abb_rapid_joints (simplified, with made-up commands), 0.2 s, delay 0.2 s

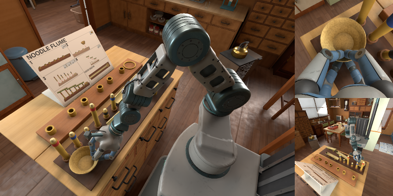R joints 75 -113 39 119 -12 -12 116, 430 188 47, 30 49 -82, 30 -86 -41, 8, tips 0 -10 159, 12 0 159, 0 16 158, -17 0 158. Torso joints 587. Base. Camera 153 318 694, 31 -59 -74, -85 -53 6
MoveAbsJ [74.5,-113.3,39.2,119.4,-11.7,-11.7,116.1], v10, fine, tool0;
g_MoveTo 7.5;
Set_thumb [0.0,-10.4,158.9];
Set_index [11.7,0.0,159.4];
Set_middle [0.0,16.1,157.8];
Set_ring [-16.9,0.0,157.7];
Set_torso [586.6];
Set_base [0.0,0.0,0.0];

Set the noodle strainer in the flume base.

MoveAbsJ [81.3,-116.9,27.6,125.4,-10.0,-5.6,119.2], v300, fine, tool0;
g_MoveTo 0.0;
Set_thumb [0.0,6.0,149.7];
Set_index [-8.7,0.0,145.3];
Set_middle [0.0,-3.4,146.7];
Set_ring [2.5,0.0,146.7];
